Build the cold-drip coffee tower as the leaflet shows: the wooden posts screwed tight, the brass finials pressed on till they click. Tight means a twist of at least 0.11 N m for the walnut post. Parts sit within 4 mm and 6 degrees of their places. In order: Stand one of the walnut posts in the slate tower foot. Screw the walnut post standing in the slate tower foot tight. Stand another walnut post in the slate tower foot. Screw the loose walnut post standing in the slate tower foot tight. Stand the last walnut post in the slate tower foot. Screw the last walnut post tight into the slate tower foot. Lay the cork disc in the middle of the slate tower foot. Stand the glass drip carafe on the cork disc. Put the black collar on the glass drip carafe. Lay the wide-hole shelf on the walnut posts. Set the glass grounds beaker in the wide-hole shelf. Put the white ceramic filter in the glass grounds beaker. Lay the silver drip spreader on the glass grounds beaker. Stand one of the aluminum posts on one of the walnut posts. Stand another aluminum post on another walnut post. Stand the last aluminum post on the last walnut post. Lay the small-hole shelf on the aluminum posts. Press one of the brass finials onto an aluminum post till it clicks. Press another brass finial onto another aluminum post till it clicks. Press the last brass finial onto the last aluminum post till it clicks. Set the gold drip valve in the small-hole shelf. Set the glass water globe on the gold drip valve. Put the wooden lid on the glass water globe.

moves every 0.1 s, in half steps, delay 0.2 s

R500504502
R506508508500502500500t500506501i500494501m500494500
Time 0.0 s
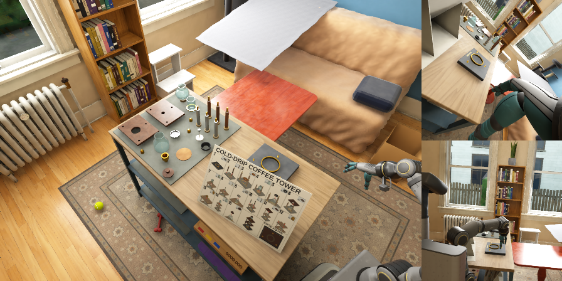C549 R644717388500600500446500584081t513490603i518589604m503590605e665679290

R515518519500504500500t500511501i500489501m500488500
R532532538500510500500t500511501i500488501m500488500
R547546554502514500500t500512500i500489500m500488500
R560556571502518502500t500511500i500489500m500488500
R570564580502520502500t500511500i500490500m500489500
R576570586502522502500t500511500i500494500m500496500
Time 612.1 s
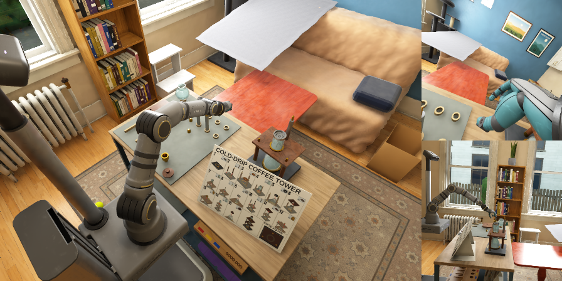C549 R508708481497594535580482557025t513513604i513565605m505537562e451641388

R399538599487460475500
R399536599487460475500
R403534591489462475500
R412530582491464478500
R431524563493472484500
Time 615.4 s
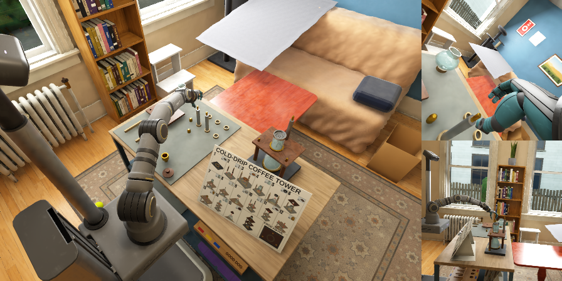C549 R476719512510597522541476588043t512511605i518567605m504567605e445663404

Rt500504500i500497500m500498500
Rt500499500i500501500
R502506500
R502520500
R502538498500502500500
R502550498m500501500
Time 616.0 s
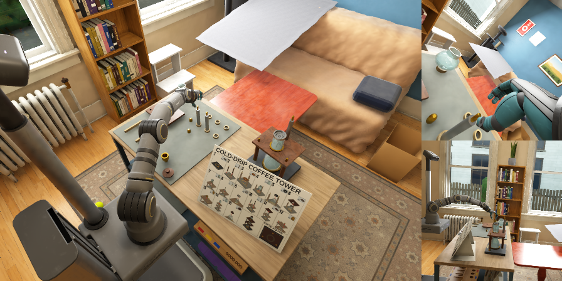C549 R476720512510597522541476588040t513513605i518566605m504565605e445664404

R502556498
R502560498500502500500
R502556496
R502548496
R502534496500502500500
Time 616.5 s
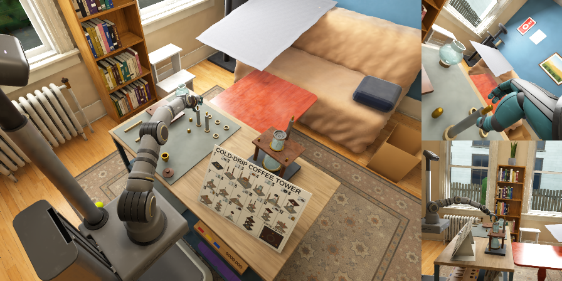C549 R477730512510597521542476587040t513513605i518566605m504566605e444669405

R502522498
hold
hold
hold
hold
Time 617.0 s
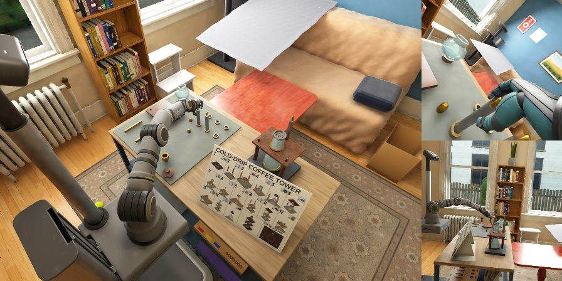C549 R477735512511597521543476587040t513513605i518566605m504566605e444671406

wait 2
Rt500504500i500496500m500495500
Rt500505500i500495500
Rt500505500m500495500
Rt500505500i500496500m500495500
Rt500504500i500496500m500495500
Rt500504500i500496500m500495500
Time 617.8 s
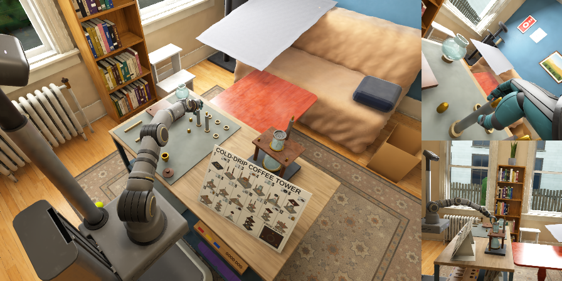C549 R477735512511597521543476587030t513518605i518561605m504560605e444671406

Rt500505500i500496500m500495500
Rt500505500i500496500m500495500
Rt500505500i500496500m500495500
Rt500505500i500496500m500495500
Rt499500500i500495500m500499500
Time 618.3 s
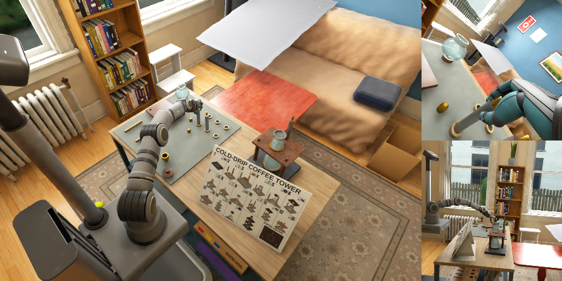C549 R477735512511597521543476587017t513524605i518555605m504553606e444671406

Rt500503499i500499500m500499499
Rt500509498i500497499m500497499
Rt501515496i500495498m500495498
Rt501516495i499492497
Rt501514495m500494497
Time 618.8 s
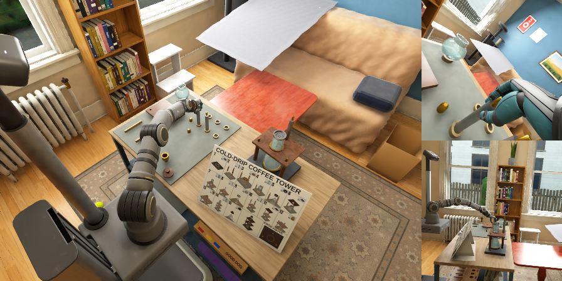C549 R477735512511597521543477587014t513526605i518553605m503552606e444671406

R502496500t501514495i499491497m500493497
R502484500
R502466498t501514496
R502444496
R506422494
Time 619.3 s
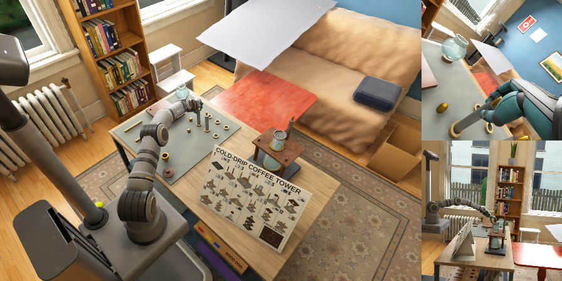C549 R477733512511597521543477587013t513526604i517553605m503551605e444670406

R515398489
R523380483
R531366476
R535362472
R544362464
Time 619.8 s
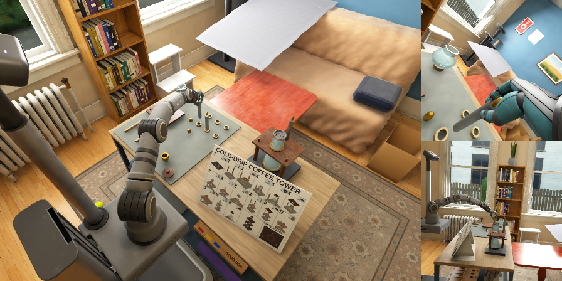C549 R480713510511597521543476587013t513526605i517552605m503551605e445659402

R554372455
R569386439
R584404426500498500500
R595428413
R601448405
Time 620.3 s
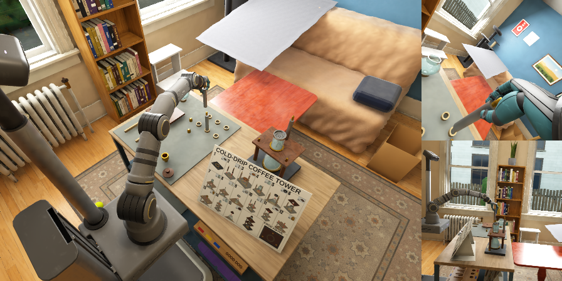C549 R491689501511597521543476587013t513526605i517552605m503551605e451645393

R605466399
R609476397t500515495
R609482395
R611484396
R609484395
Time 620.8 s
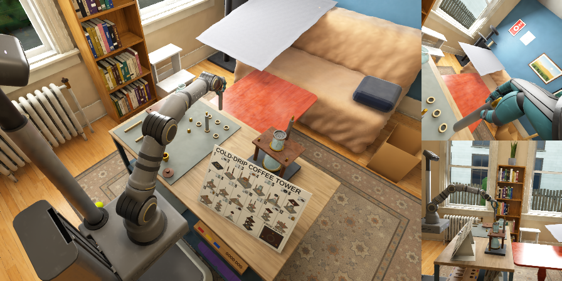C549 R511681482511597522542476587013t513526605i517552605m503551605e460636379

R611484396
R611484396
R611488398
R609498397500498500500
R605516403
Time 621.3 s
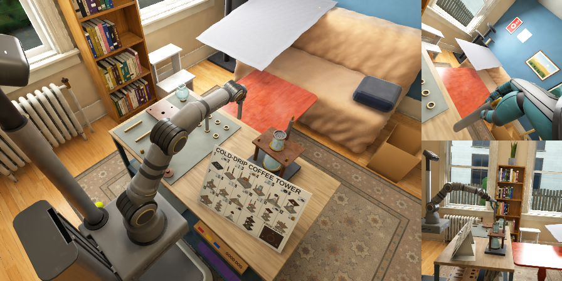C549 R533677461511597521542476587013t513526605i517552605m503551605e469633368

R596538415
R578554432
R550558459
R525552477
hold
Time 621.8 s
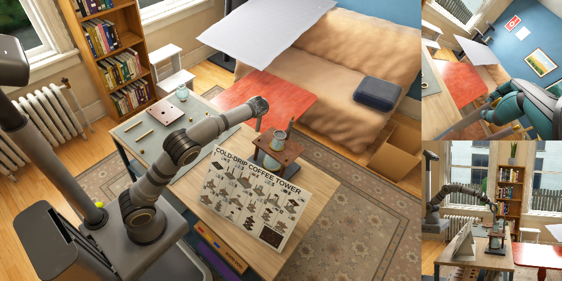C549 R551684446510597522541476588013t513526605i517552605m503551605e478637362

R502518496
hold
hold
hold
hold
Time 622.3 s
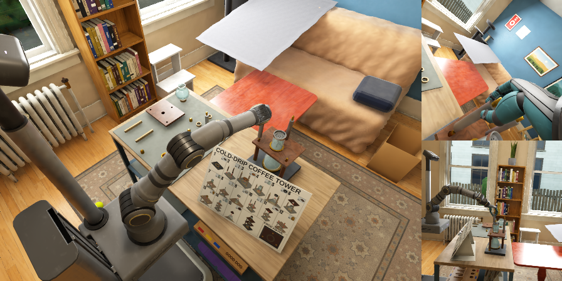C549 R552688445511597521541476588013t513526605i517552605m503551605e479638361

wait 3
R500502498498500502500
R498504496496500502500
R498504494494500502500
R498504494494500502500
hold
Rt499514495m501494498
hold
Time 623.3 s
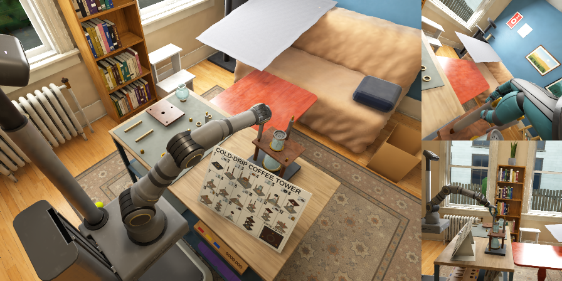C549 R552688444509598519542479588013t513526605i517552605m503551605e479638362

hold
hold
hold
hold
hold
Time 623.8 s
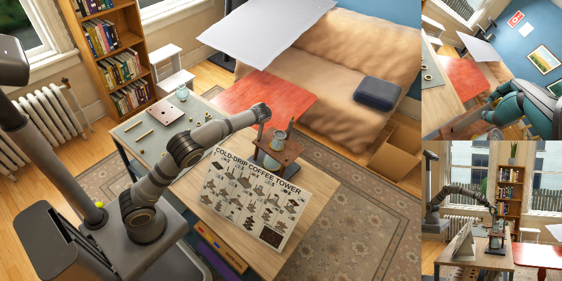C549 R552688444509598518542480589013t511526604i517552605m503552606e479638362

Rt502515496
hold
hold
R504502500
R506502502
hold
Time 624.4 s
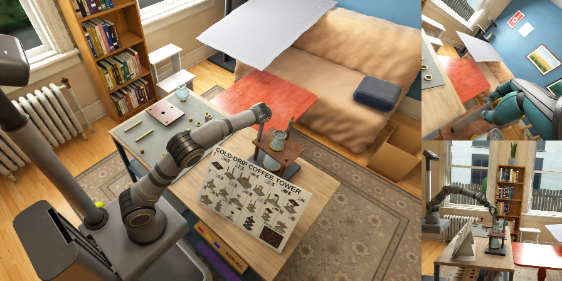C549 R552688444509598518542480589013t512526605i518552605m503551606e479638362

hold
hold
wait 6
R500502496
R498502494
hold
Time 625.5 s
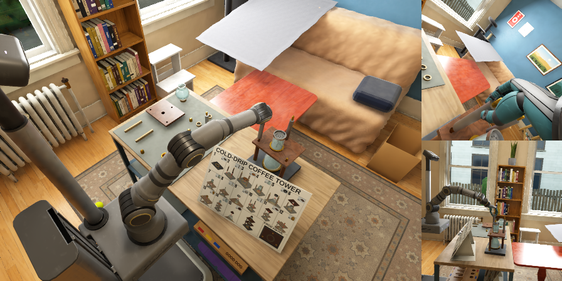C549 R552688444509598518542480589013t512526605i518552605m503551606e479639363

hold
hold
Rt503515495
hold
hold
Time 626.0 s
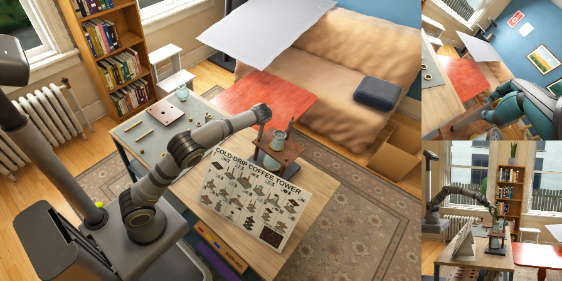C549 R552688444509598518542480589013t512526605i518552605m503551606e479638362

hold
hold
hold
R500502498498500498500
R500504500498500496500
R498506500496500496500
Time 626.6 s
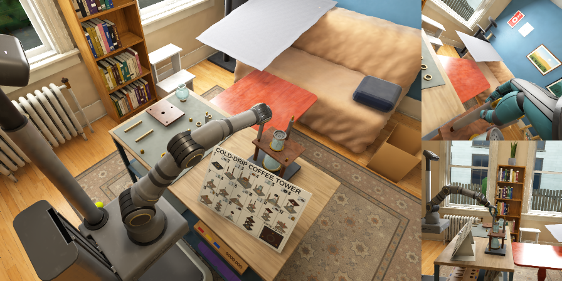C549 R552688444509598518542480589013t514526605i518552605m503551605e479638362

R498506500t500515495
R500508500
R500508500
R500510500
R500512498
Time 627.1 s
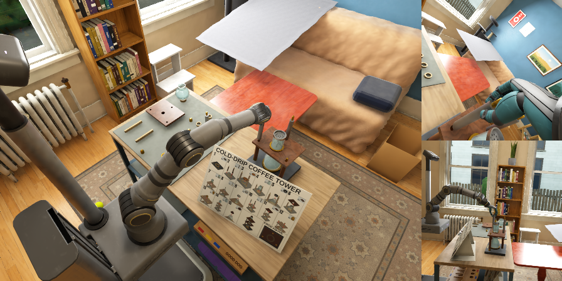C549 R552689444511598516541480589013t513526605i518552605m503551606e479638363

R500514498
R500516498
R500516498
R500516500
R500516500
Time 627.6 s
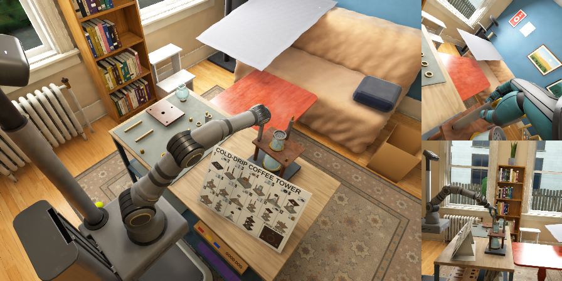C549 R552691444511598516541481589013t513526605i518552605m503551606e479638362

R500516500
R500514500
hold
hold
hold
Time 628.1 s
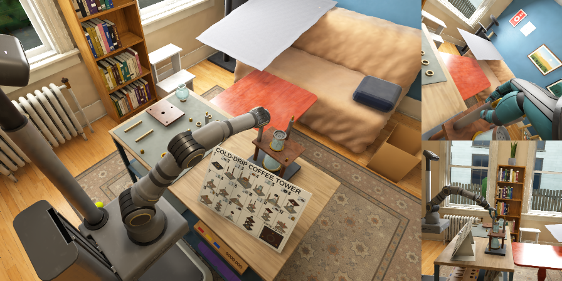C549 R552694444511598516541480589013t513526605i518552605m503551605e480639362

Rt500508498i500496499m500497499
Rt500499500i500499500m500499500
Ri500501500m500501500
Rt500498500i500502500m500502500
Rt500498500i500502500m500503500
Rt500498500i500503500m500503500
Rt500493500i500508500m500509500
Rt500490499i500512500m500512499
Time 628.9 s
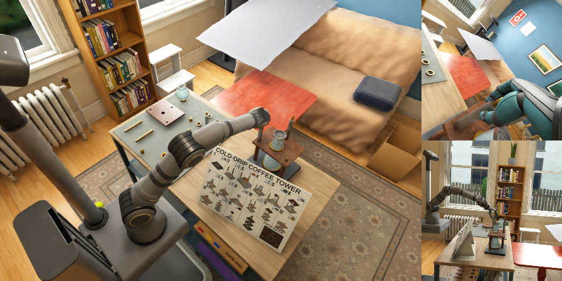C549 R552694444511598516541481589019t513523605i518555605m503554606e480639362

Ri500509500
Rt500495500
Rm501501500
hold
hold
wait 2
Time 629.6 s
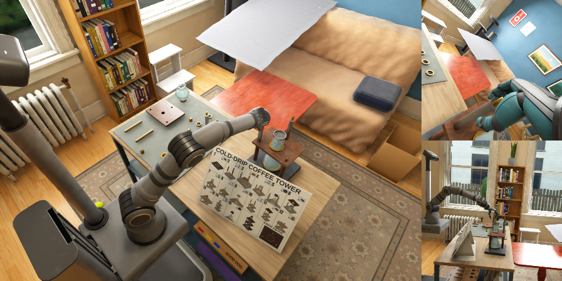C549 R552694444511598516541481589040t513513605i518566605m504565605e480639362

R500500498
R500490498
R500472498
R500452500
R498434502
R492424508500502500500
R479420517500504500500
R456434538500510502500
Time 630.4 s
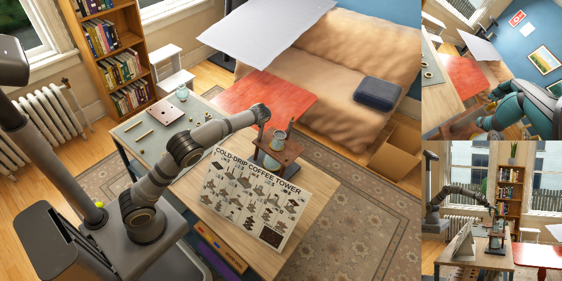C549 R552686444511598516541481589040t513513605i518566605m504565605e478637363

R431456561498514502500
R412492580498516504500
R403526587500514504500
R405554587500512502500
R408566585500510502500
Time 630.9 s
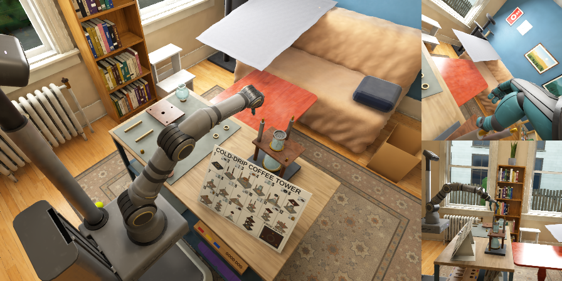C549 R541676454511598515548482586040t513513605i518566605m504565605e469634369

R408574585500508502500
R408576583500506502500
R408578583500506502500
R408578581500506500500
R408580581500506500500
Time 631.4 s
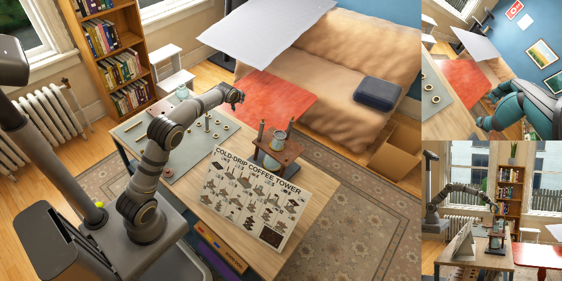C549 R522689471510599514554483583040t513513605i518566605m504565605e461636379

R410580581500506500500
R410582580500506500500
R412584580500506502500
R416582574
R425578566500504500500
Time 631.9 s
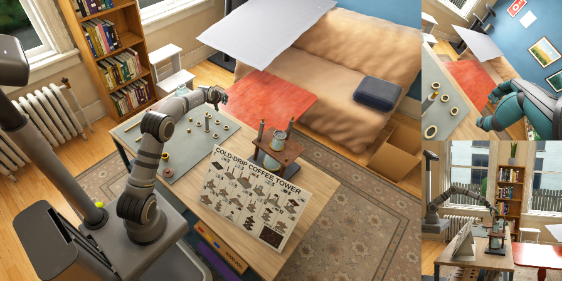C549 R504705487510599513557484580040t513513605i518566605m504565605e452645392

R439564555
R454548540502502500500
R471532525
hold
hold
